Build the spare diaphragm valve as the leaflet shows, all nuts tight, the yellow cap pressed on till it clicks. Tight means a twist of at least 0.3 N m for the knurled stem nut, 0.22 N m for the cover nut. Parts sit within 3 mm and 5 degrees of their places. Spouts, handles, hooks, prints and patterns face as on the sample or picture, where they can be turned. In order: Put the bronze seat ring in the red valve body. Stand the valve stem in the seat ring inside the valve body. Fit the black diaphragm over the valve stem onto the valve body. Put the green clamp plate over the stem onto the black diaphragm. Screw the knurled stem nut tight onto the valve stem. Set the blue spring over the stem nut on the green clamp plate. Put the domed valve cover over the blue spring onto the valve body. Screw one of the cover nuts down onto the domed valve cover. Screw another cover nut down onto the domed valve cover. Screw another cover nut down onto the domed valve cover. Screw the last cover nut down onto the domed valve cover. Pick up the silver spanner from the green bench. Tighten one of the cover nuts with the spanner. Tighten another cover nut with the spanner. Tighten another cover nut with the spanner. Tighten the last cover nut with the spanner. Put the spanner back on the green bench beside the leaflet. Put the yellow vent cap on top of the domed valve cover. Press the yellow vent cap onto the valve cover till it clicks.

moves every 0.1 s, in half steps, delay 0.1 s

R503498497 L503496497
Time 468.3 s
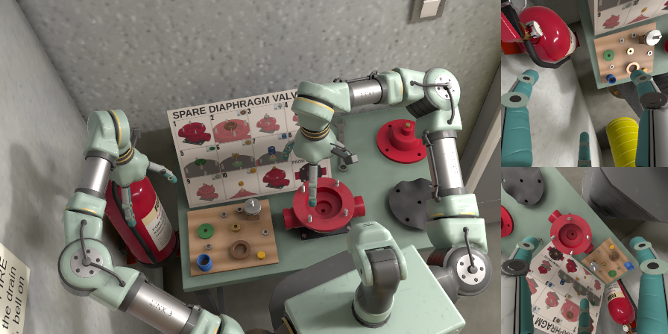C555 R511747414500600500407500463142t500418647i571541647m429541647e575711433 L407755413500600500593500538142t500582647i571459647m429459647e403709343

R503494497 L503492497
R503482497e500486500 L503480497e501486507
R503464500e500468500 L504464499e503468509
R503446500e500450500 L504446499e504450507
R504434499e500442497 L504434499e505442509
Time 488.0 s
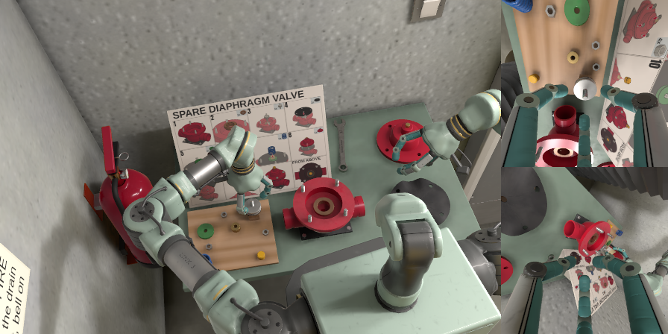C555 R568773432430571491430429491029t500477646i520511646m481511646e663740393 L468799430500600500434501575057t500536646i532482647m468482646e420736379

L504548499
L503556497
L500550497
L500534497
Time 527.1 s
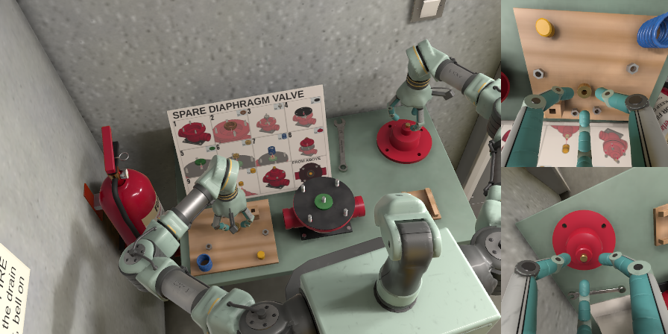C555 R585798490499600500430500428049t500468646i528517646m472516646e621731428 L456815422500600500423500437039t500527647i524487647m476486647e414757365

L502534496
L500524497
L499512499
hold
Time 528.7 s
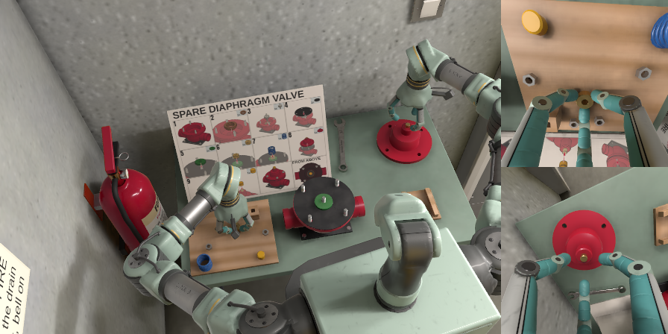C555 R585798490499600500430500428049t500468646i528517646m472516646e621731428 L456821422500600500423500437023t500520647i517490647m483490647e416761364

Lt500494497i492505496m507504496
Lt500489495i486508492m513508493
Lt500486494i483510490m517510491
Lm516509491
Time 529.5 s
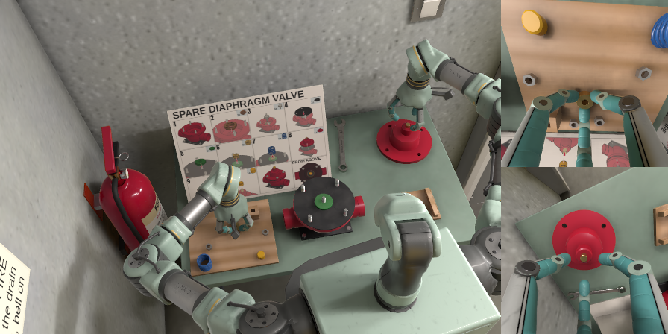C555 R585798490499600500430500428049t500468646i528517646m472516646e621731428 L456821422500600500423500437020t500519647i515491647m485491646e416761364

L501488499
L501474499
L501442499
L501414499
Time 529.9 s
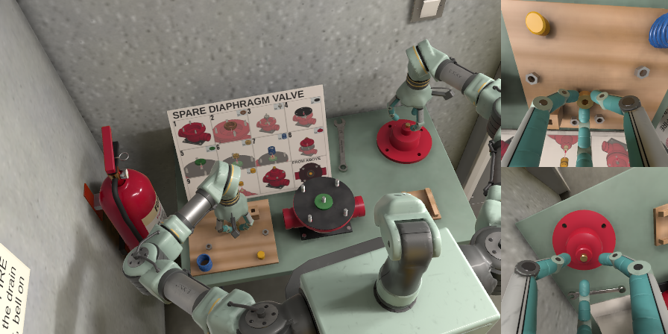C555 R585798490500600500430500428049t500468646i528517646m472516646e621731428 L456819422500600500423500437020t500519647i516491647m485491646e416761364

L504388499t500490495m511507494
L511376497t500488494i487509492m512508493
L521370499500502500500t500487494i485510491m514509492
L538376500t500486494i484510491m515510492
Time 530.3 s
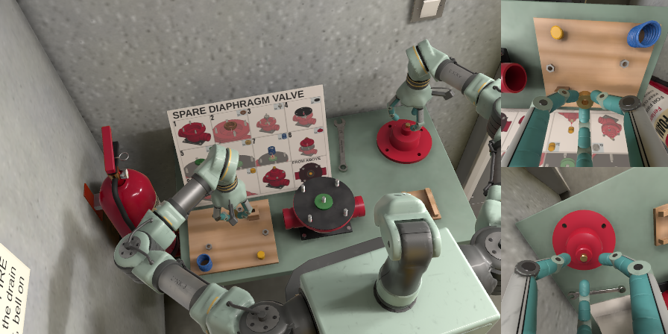C555 R585798490500600500430500428049t500468646i528517646m472516646e621731428 L457800422500600500423500437020t500519646i515491646m485491646e413751367

L568406502500504500500
L598440504
L620472504499504499500
L629486507500504500500
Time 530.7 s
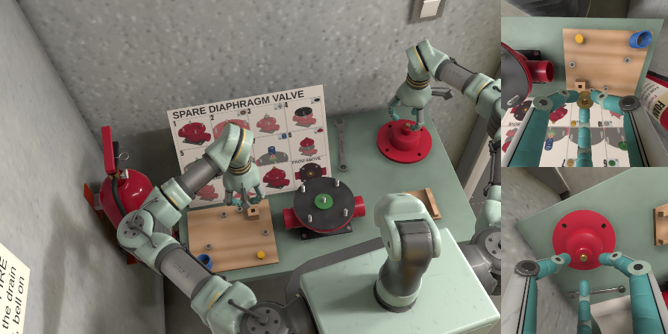C555 R585798490500600500430500428049t500468646i528517646m472516646e621731428 L469785422500600500421500438020t500519646i515491646m485491646e417741375

L630496506
L630498506500504500500
L630498503500504497500
L629496505
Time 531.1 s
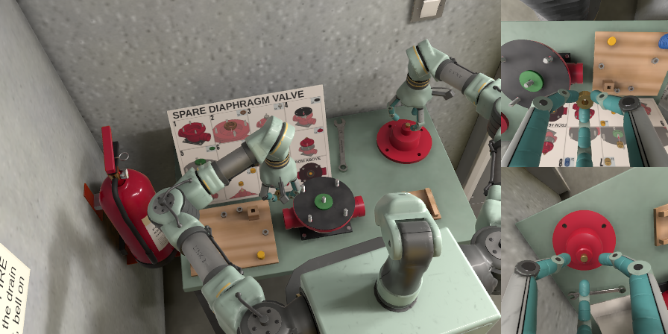C555 R585798490499600500430500428049t500468646i528517646m472516646e621731428 L492785424499600500420499440020t500519646i515491646m485491646e432741387

L620498504501504499500
L609498504i485511491
L579498502
L552496500
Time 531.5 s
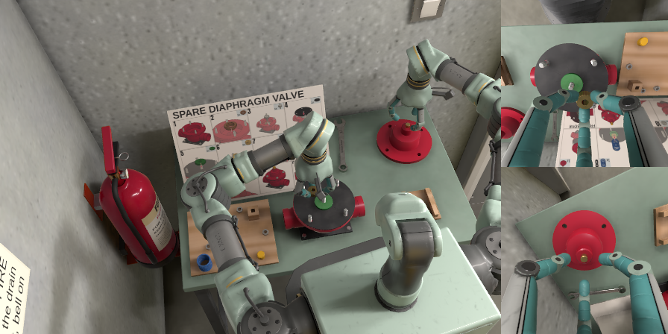C555 R585798490499600500430500428049t500468646i528517646m472516646e621731428 L513785425500600500419500442020t500519646i515491646m485491646e449742396

hold
hold
hold
hold
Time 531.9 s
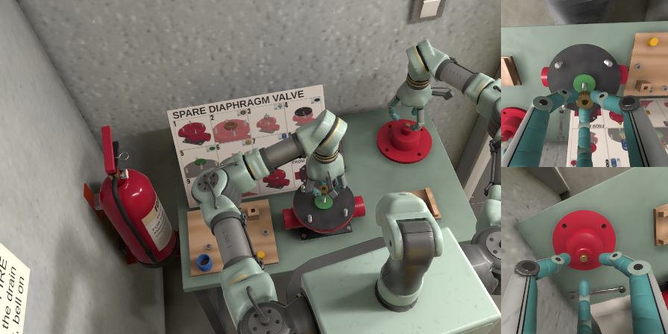C555 R585798490499600500430500428049t500468646i528517646m472516646e621731428 L518785426500600500419500442020t500519646i516491646m485491646e455742399

L500496497
hold
hold
L500498497
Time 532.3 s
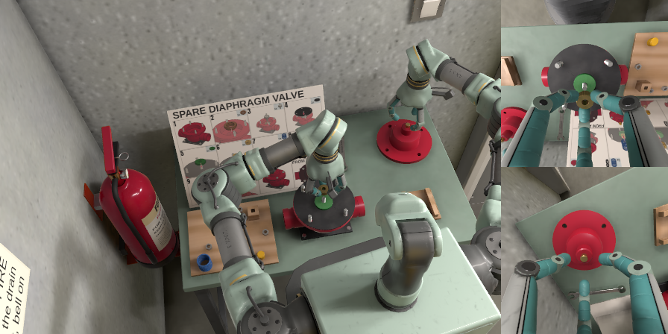C555 R585798490499600500430500428049t500468646i528517646m472516646e621731428 L518784426500600500419500442020t500519646i516491646m485491646e455742399

L499502496
L499508496
L499510496m514510492
L500512497
L500512497
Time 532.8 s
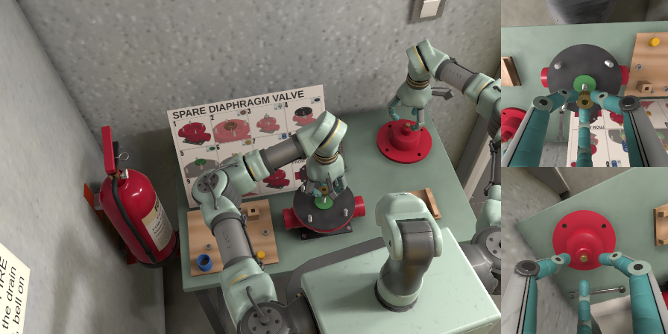C555 R585798490499600500430500428049t500468646i528517646m472516646e621731428 L518786426500600500419500442020t500519646i515491646m485491646e455743398

L500512497
L500512497
L499510496
L499512496
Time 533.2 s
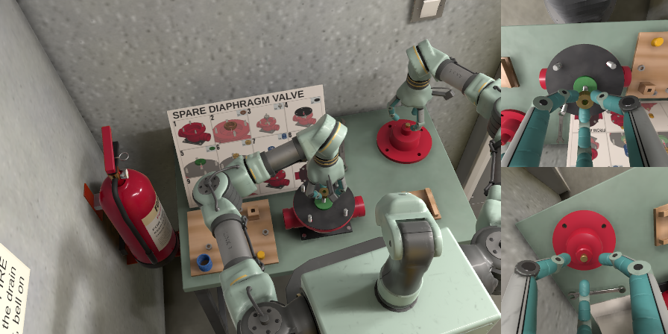C555 R585798490499600500430500428049t500468646i528517646m472516646e621731428 L518788426500600500419500442020t500519646i515491646m485491646e455745398

L499512496
L499512499i486511492m514511492
L499510499
L499510499
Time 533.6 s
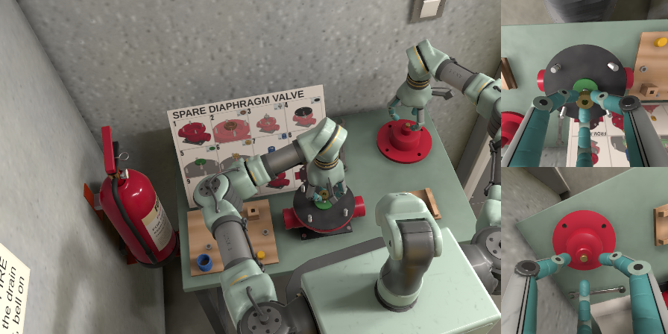C555 R585798490499600500430500428049t500468646i528517646m472516646e621731428 L518791425500600500419500442020t500519647i516491646m485491646e455747398

L499510496
L499512496
L499512496
L500510497
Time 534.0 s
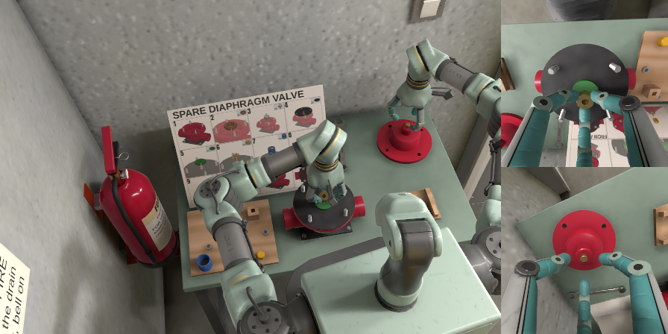C555 R585798490499600500430500428049t500468646i528517646m472516646e621731428 L518793425500600500419500442020t500519647i516492646m485492646e455748397

hold
hold
hold
hold
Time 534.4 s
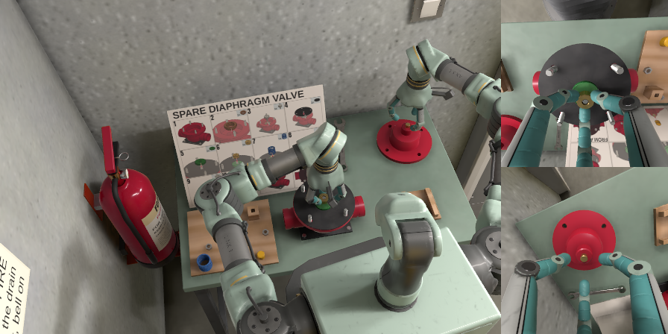C555 R585798490499600500430500428049t500468646i528517646m472516646e621731428 L518795426500600500419500442020t500519647i516492646m485492646e455749397

L499496496500546500500i487511492m513510492
L499496496500590500500e493462507
L499496496500624500500t500487494i488510493m512509493
L499496499500630500500
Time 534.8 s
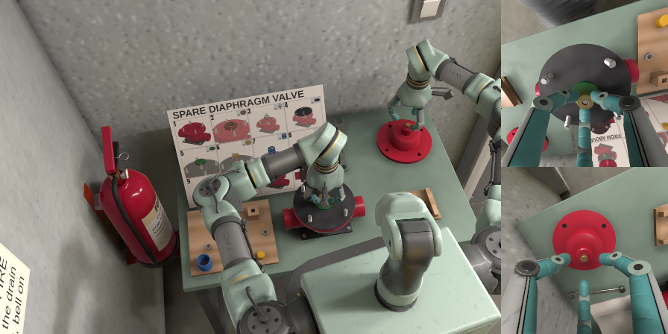C555 R585798490499600500430500428049t500468646i528517646m472516646e621731428 L518795425500600500405500470020t500519647i515492646m484492646e455747397

L499496499500632500500
L499496499501632499500
L499496499501632499500i489510493
L499496499501632499500
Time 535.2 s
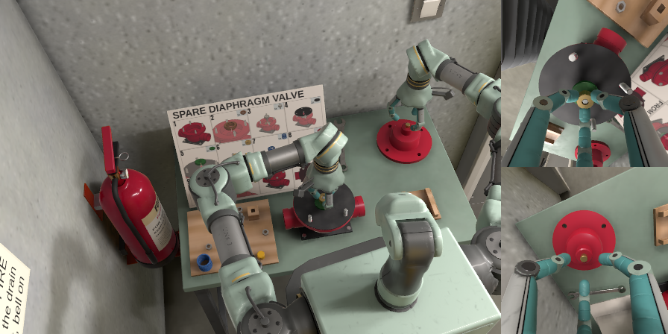C555 R585798490499600500430500428049t500468646i528517646m472516646e621731428 L518795425500600500411500546020t500519647i516491647m484492646e454738399

L499496499500632500500m511508493
L499496499500632500500
L500496497500632500500
L500496497500632500500
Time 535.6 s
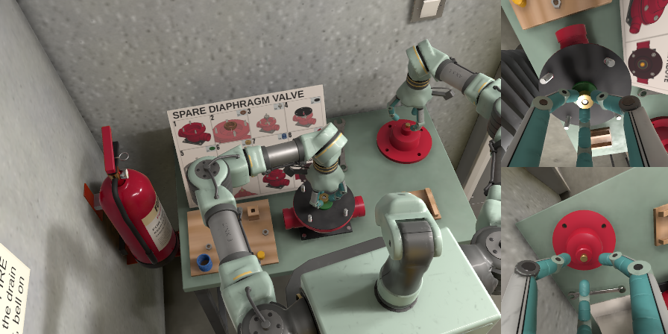C555 R585798490499600500430500428049t500468646i528517646m472516646e621731428 L518795425500600500471500596020t500519646i516491647m485491646e453731399

L500496497500632500500e506470503
L500496497500634500500
L501496499501634499500
L501496499501634499500
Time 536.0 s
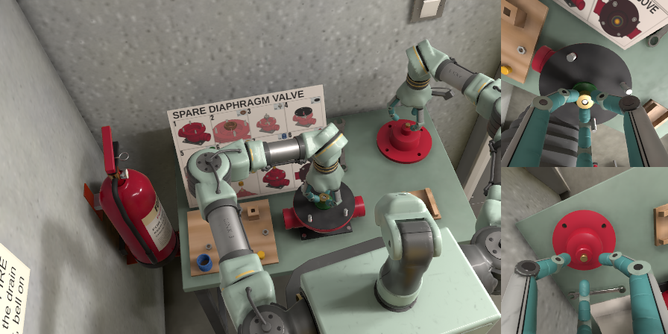C555 R585798490499600500430500428049t500468646i528517646m472516646e621731428 L518795425499600500548501588020t500519646i516491647m485491646e454725400

L500496497501632499500
L500496497500632500500
L500496497500632500500
L502496496500632500500
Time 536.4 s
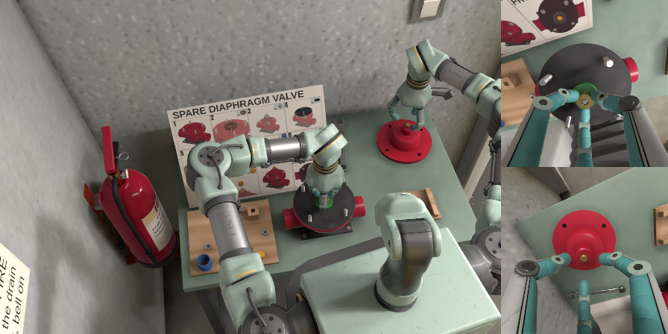C555 R585798490499600500430500428049t500468646i528517646m472516646e621731428 L518795426500600500596500527020t500519646i516491647m485491646e455719400

L502496496500632500500
L502496496500632500500e506486500
L502496496500634500500
L502496496500634500500
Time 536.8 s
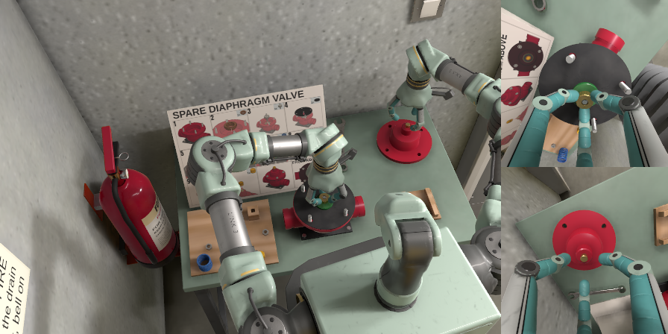C555 R585798490499600500430500428049t500468646i528517646m472516646e621731428 L518795426500600500587500450020t500518646i516491647m484491646e456715400

L500496494500634500500
L500496494500632500500
L499496496500632500500
L499496496500624500500
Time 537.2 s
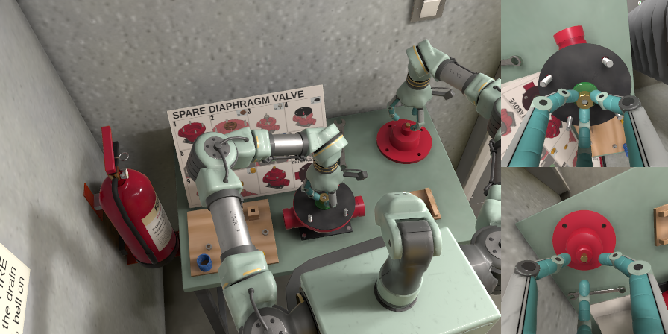C555 R585798490499600500430500428049t500468646i528517646m472516646e621731428 L518795426500600500525500403020t500518646i516491647m484491646e457711400

L499496496500588500500
L499496496500546500500
hold
hold
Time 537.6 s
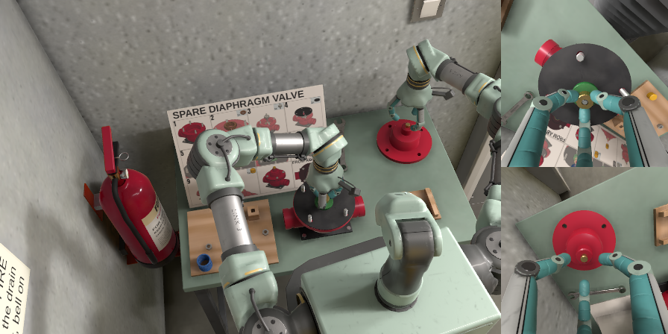C555 R585798490499600500430500428049t500468646i528517646m472516646e621731428 L518795426500600500476500403020t500519646i516491647m484491646e458709400

hold
Lt500494497i494506497m506504497
Lt500500499i499500500m501500500
Lt500501500i501499500m499499500
Lt500502500i503499500m498499500
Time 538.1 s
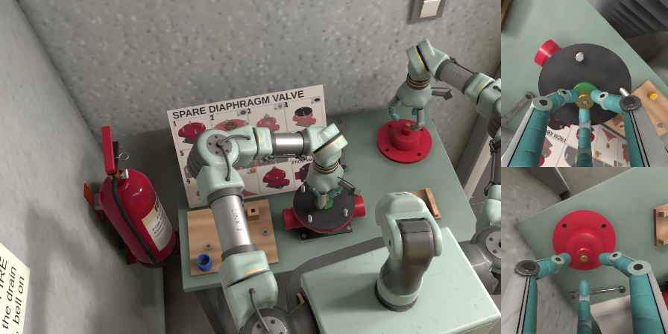C555 R585798490499600500430500428049t500468646i528517646m472516646e621731428 L518795426500600500476500403023t500520646i516490647m483490647e458709400

Lt500503500i504499499m497499499
Lt500503500i503499500
Li502499500
Li502499500m499499500
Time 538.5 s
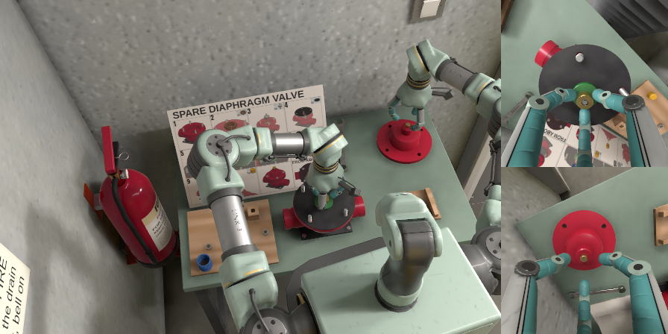C555 R585798490499600500430500428049t500468646i528517646m472516646e621731428 L518795425500600500476500403029t500523646i520489647m480489646e458709400

L499498499500476500500
L499498499500432500500
L499498496500390500500
L499498496500368500500t500501500
L499498496500362500500
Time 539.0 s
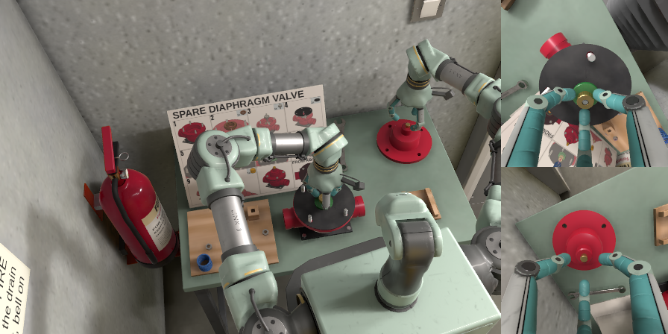C555 R585798490499600500430500428049t500468646i528517646m472516646e621731428 L518795426500600500508500400031t500523646i521488646m480488646e458710400

L497498497500362500500
L499498499500362500500e490532501
L497498497500362500500
L500498497500362500500
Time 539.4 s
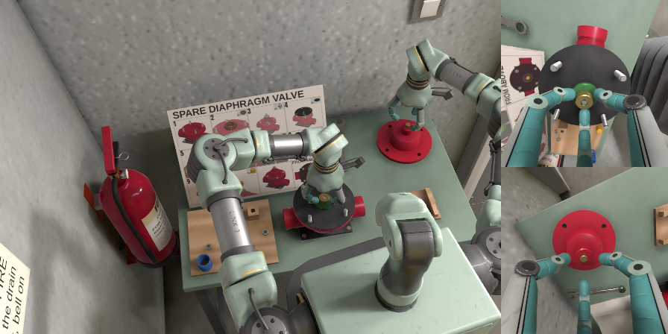C555 R585798490499600500430500428049t500468646i528517646m472516646e621731428 L518795426500600500579500438032t500524646i521488647m480488646e457713400

L499498496500362500500
L500498497500362500500
L499498496501362499500
L499498496500362500500
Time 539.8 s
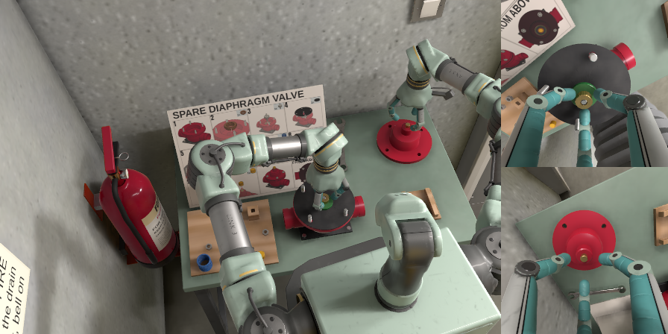C555 R585798490499600500430500428049t500468646i528517646m472516646e621731428 L518795425500600500599500516032t500524646i521488647m480488646e455719400

L497498497500362500500
L499498499500362500500
Re489502505 L499496499500362500500e497540500
L500498497500364500500
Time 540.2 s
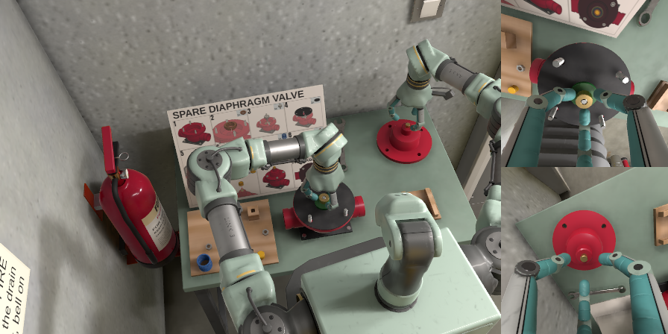C555 R585798490499600500430500428049t500468646i528517646m472516646e621731428 L518795425500600500555500584032t500524646i521488647m480488646e454723400

L499498496500364500500
L499498496500362500500
L499498496500362500500
L499496499500362500500
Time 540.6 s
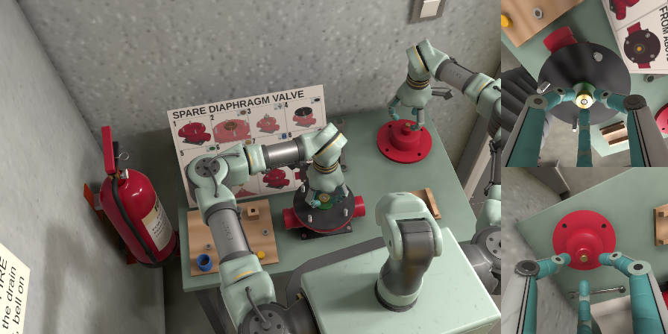C555 R585798490499600500430500428049t500468646i528517646m472516646e621731428 L518795425500600500476500597032t500524646i521488647m480488646e453730399

L499498499500362500500
L499498499500362500500
L499498496500362500500e507546496
L499498496500364500500
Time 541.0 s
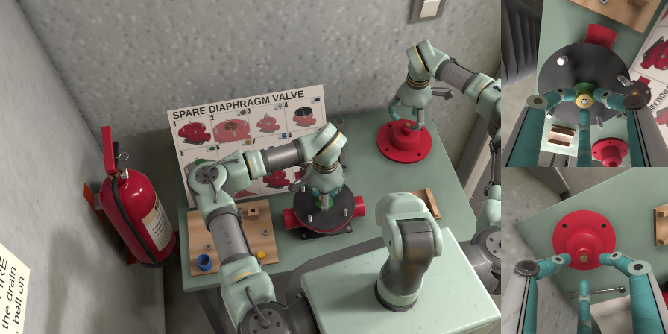C555 R585798490499600500430500428049t500468646i528517646m472516646e621731428 L518795426500600500412500547032t500524646i521488647m480488646e453737399

L500498497500364500500
L500498497500388500500
L500498497500430500500
hold
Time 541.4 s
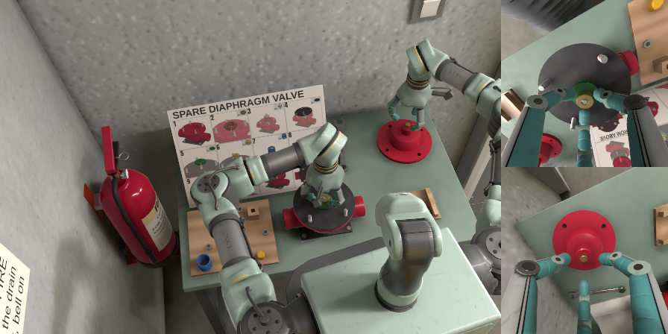C555 R585798490499600500430500428049t500468646i528517646m472516646e621731428 L518795425500600500405500470032t500524646i521488647m480488646e454744398

hold
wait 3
L497496497
hold
hold
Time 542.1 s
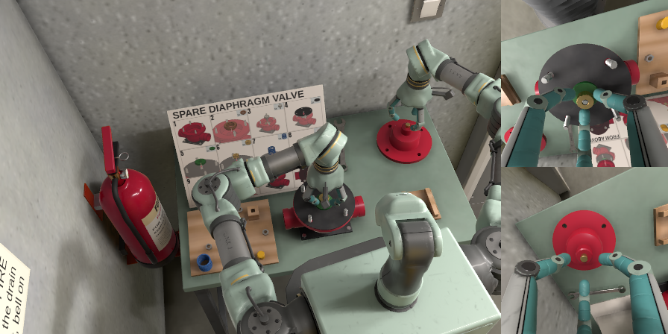C555 R585798490499600500430500428049t500468646i528517646m472516646e621731428 L518795425500600500409500458032t500524646i521488647m480488646e454745398

L494498497t500495500i496502500m503502501
L494498497500508500500
L494498497500544500500t500495500i496502500m504502500
L497498497500584500500t500495500i500501500m505503500
L497498497500616500500t500495500m505503500
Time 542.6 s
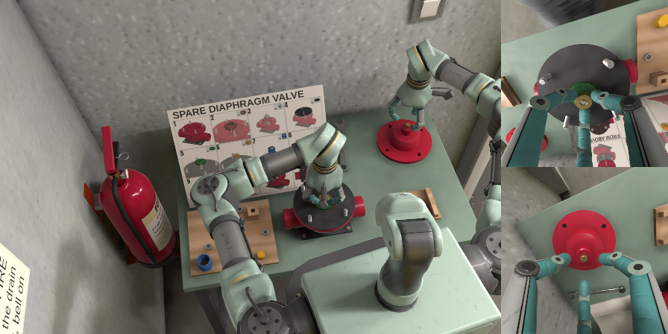C555 R585798490499600500430500428049t500468646i528517646m472516646e621731428 L518795425500600500406500465025t500520646i518489647m482490647e454744398

L499498496500626500500t500499500i497502499m503501499
L499498496500630500500t500496497i491505496m508502495
L500498494500630500500t500493496i487508494m514504493e498466504
L499498496500630500500t500490495i486508493m517504492
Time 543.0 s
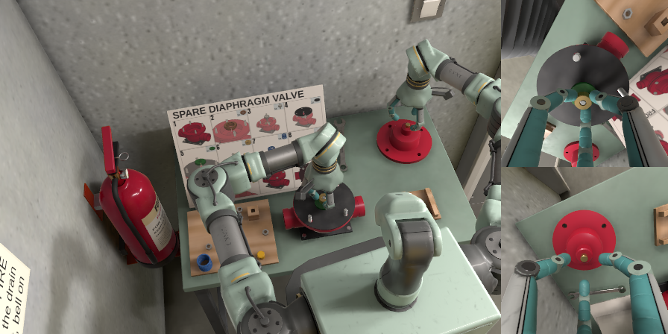C555 R585798490499600500430500428049t500468646i528517646m472516646e621731428 L518795426500600500406500535022t500517647i517490647m482493647e453737399

L499496496500630500500t500491496
L497496494500630500500
L497496494500630500500
L497496494500630500500m517503492
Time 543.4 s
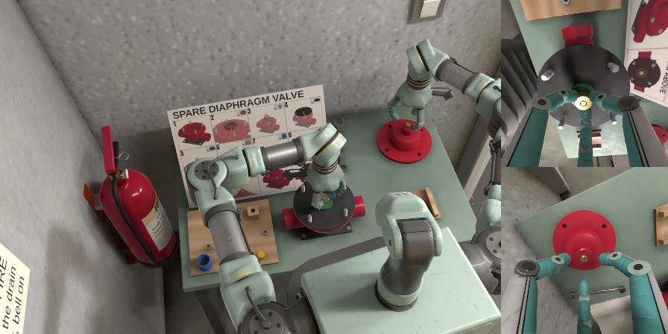C555 R585798490499600500430500428049t500468646i528517646m472516646e621731428 L518795426500600500458500591020t500516646i516490646m482493646e453731399

L497496494500630500500
L497496494500630500500m517502493e504472502
L497498494500630500500
L497498494500630500500
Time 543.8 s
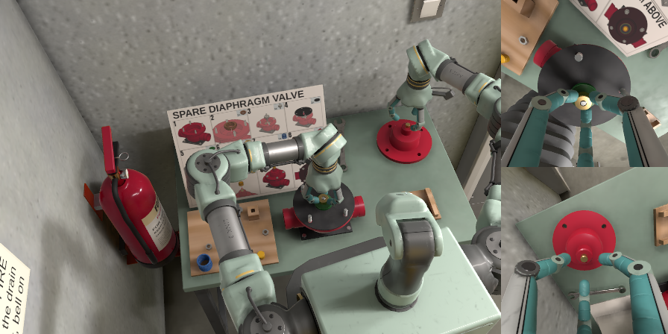C555 R585798490499600500430500428049t500468646i528517646m472516646e621731428 L518795426500600500534500594020t500516646i516490646m483493646e453725399

L497498497500630500500
L497498497500630500500m517501493
L496498498500630500500
L496496496500630500500
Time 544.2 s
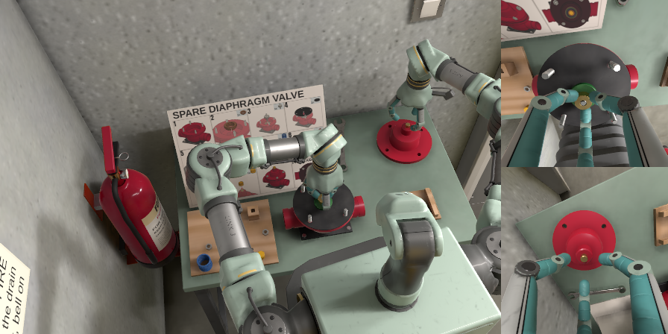C555 R585798490499600500430500428049t500468646i528517646m472516646e621731428 L518796425500600500590500543020t500516646i517491646m483493646e454720400

L494496497501628501500
L496498498501628501500
L496498498500630500500
L497498500500630500500
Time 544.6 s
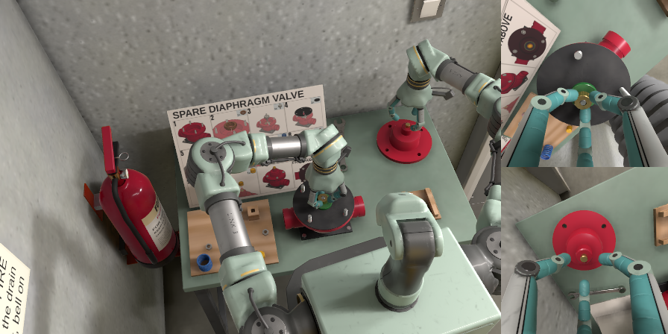C555 R585798490499600500430500428049t500468646i528517646m472516646e621731428 L518796425500600500597500477020t500516646i517491646m484492646e456715400

L497496500500630500500e506490500
L497498500501630499500
L499498499501630499500
L499496499501630499500
